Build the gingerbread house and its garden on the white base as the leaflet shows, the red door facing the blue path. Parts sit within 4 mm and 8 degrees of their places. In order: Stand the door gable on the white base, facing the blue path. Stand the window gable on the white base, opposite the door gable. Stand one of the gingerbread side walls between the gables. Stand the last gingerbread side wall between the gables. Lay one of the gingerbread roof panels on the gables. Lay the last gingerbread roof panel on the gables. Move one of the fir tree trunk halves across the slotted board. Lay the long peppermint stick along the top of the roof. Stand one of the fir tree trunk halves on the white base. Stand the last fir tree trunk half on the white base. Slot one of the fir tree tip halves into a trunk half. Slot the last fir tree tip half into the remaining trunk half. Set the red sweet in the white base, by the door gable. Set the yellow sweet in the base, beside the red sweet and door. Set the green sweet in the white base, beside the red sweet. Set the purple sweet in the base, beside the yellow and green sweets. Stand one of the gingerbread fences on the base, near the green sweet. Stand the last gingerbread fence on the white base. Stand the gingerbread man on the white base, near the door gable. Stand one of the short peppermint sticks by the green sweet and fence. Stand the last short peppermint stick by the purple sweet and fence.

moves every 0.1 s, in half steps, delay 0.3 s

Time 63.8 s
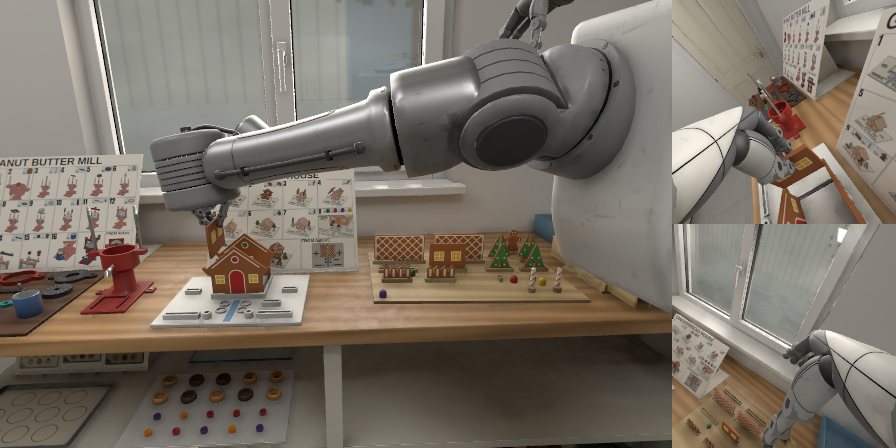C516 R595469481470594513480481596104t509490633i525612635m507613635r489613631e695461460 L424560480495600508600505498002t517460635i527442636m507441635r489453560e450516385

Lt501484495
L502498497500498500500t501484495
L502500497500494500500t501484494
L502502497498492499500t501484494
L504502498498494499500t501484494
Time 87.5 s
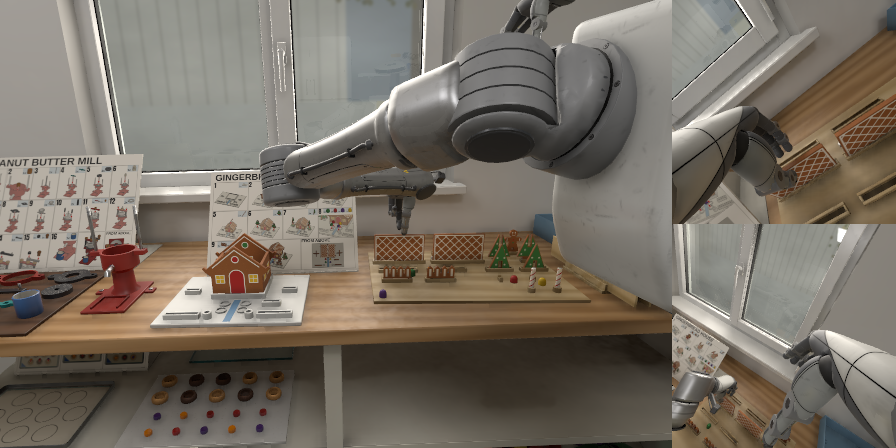C516 R595469481470594513480481596104t509490633i525612635m507613635r489613631e695461460 L543576514500600505496505400028t515472634i526428635m507427635r489457571e477525424

L500536500i500505500m500505500
L503524499t501496500i500505500m500505500
L501512498t501496500i500505500m500505500
L499504497i500505500m500505500
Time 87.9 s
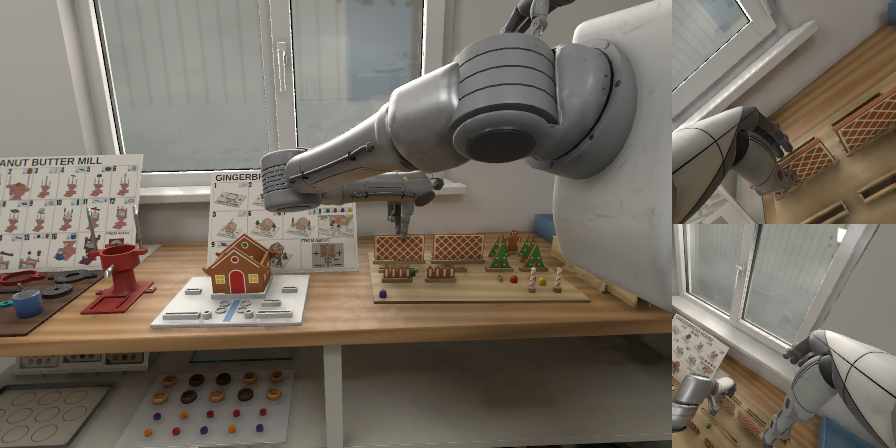C516 R595469481470594513480481596104t509490633i525612635m507613635r489613631e695461460 L543581515500600505496505400024t515470634i526430635m507429635r489457571e477527424

Lt500497500i500505500m500505500
Lt501497500i500506500m500505500
Lt501497500i500506500m500505500
Lt501496501i500506500m500505500
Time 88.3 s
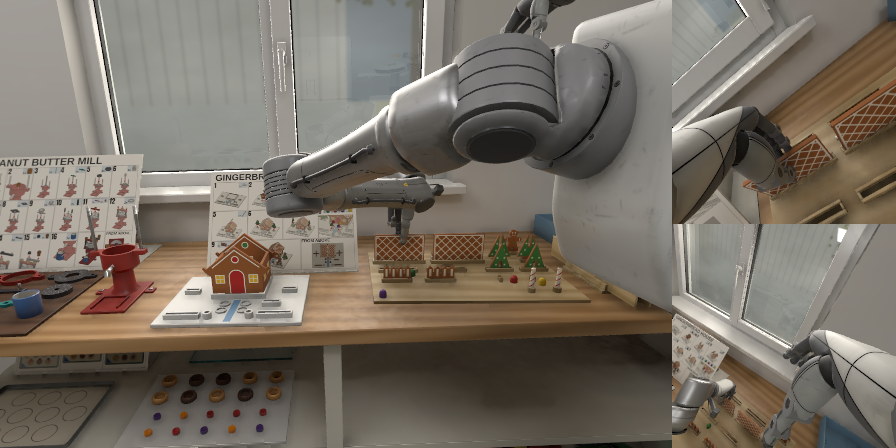C516 R595469481470594513480481596104t509490633i525612635m507613635r489613631e695461460 L543584515500600505496505400013t516465634i526436636m507436635r489457571e478529423

Li499505500m500506500
Lt500498499i499503499m500502499
Lt501490496i498505497m499504497r500499498
L501498498t502482493i498507496m499506496r500500497
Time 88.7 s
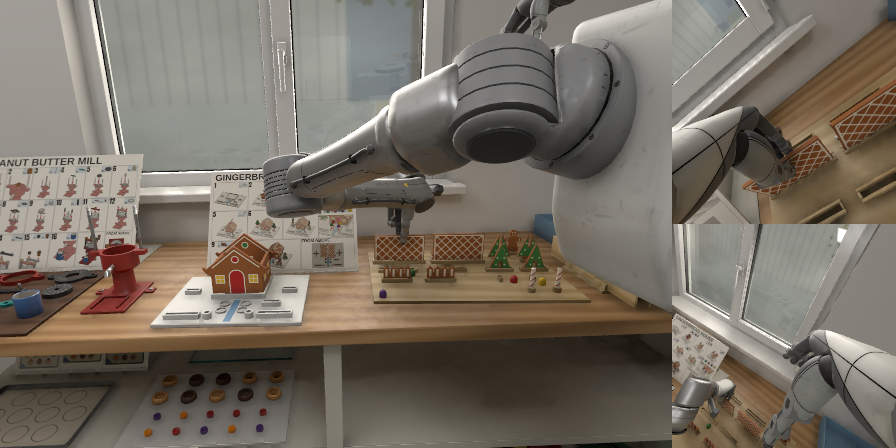C516 R595469481470594513480481596104t509490633i525612635m507613635r489613631e695461460 L543584515500600505496505400005t516463635i526442636m507441636r489457571e478529423

L501486498t502481493i498508496m499507496r500500497
L499472497t502482494i498509497r500500497
L491460495499502502500t501483494m500508496r500500497
L480452490497508505500t501483494r500500497
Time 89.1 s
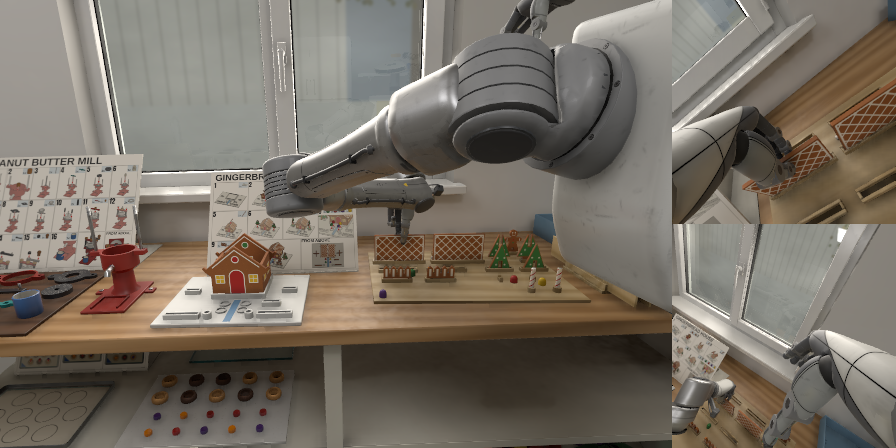C516 R595469481470594513480481596104t509490633i525612635m507613635r489613631e695461460 L543584515500600505496505400002t517461634i526443635m506443635r489456569e478529423

L459450483492518509500t501483494r500499497
L437454477487526513500t501483494r500499497e460426485
L425462474485528514500t501483494r500499497
L421470472485530514500t501483493r500499497
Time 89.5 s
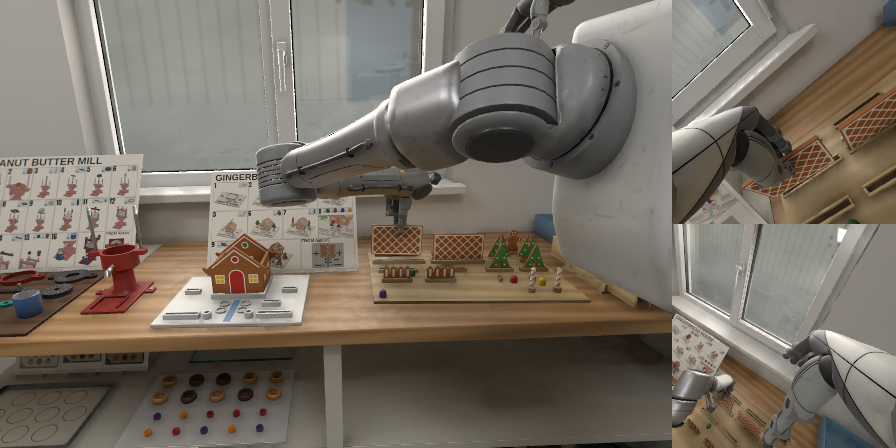C516 R595469481470594513480481596104t509490633i525612635m507613635r489613631e695461460 L539576514498600504492504400002t517461634i526443636m507443635r489457565e476524423

L422478470484532516500t501483493
L422478470484532516500t501483494r500499498
L424478471484530516500t501483494r500499499
L424480471484530516500t501483494r500499499
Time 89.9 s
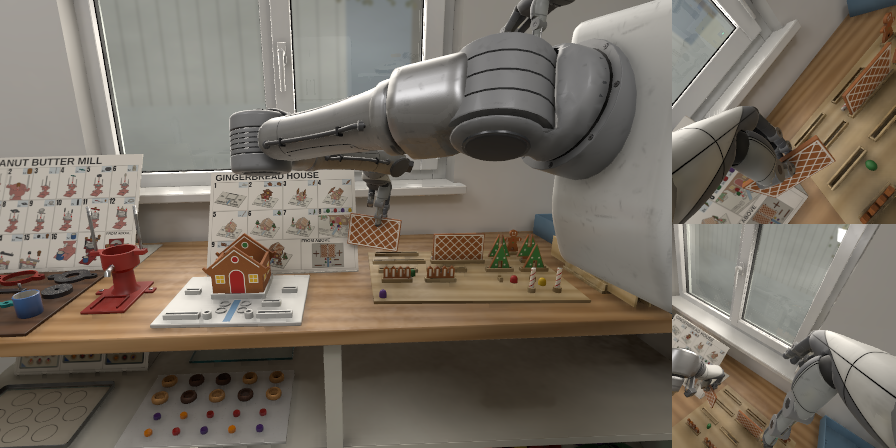C516 R595469481470594513480481596104t509490633i525612635m507613635r489613631e695461460 L523569508487599495471492405002t517461634i526443636m508443635r489455562e467510418

L424480471484530516500t501483494
L422480470484530516500t501483494
L422480470485530517500t501483494
L422480470485530517500t501483494e492470486
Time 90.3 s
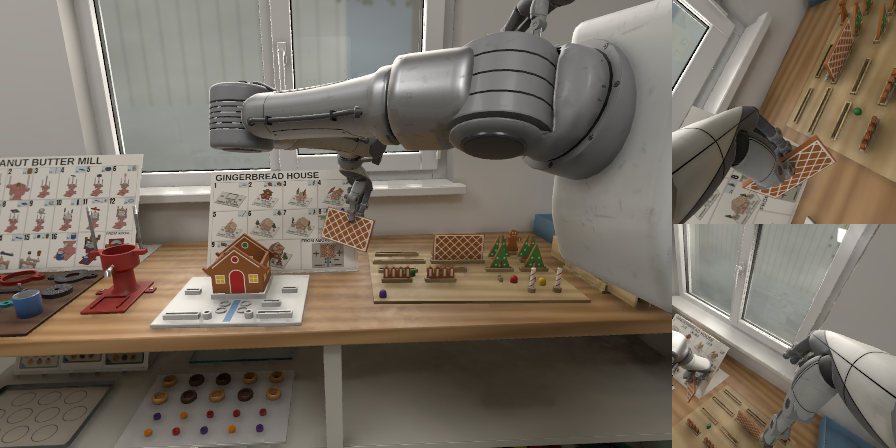C516 R595469481470594513480481596104t509490633i525612635m507613635r489613631e695461460 L506565501474596489452477416002t517461634i526443636m508443635r489454560e461500412

L422482470484530516500t501483494e494472487
L425480469484532516500t501483494e496474491
L425482469484530516500t501483494
L424480471485530517500t501483494
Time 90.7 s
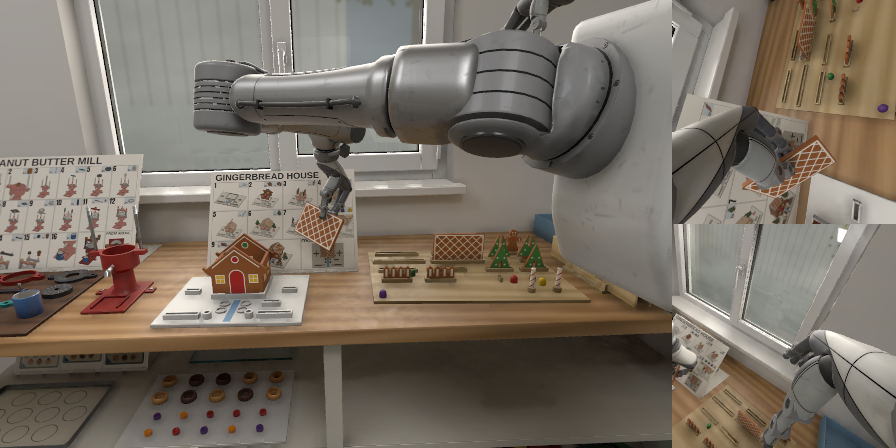C516 R595469481470594513480481596104t509490633i525612635m507613635r489613631e695461460 L488561495460591486438462431002t517461634i526443636m508443635r489454560e458493407

L423482468484530519500t501483494
L423480468483530518500t501483494
L423480468484530516500t501483494
L425482469485530517500t501483494
